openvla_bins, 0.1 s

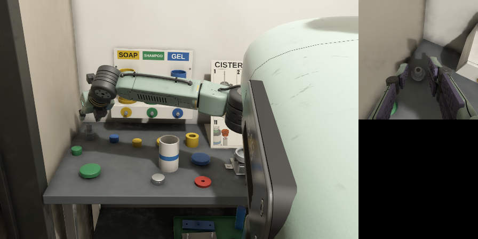R -291 -15 1023, -42 33 85, 85 -18 49, 36. Camera 518, 4 -91 -41

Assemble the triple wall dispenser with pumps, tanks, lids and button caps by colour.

128 129 129 128 128 128 77
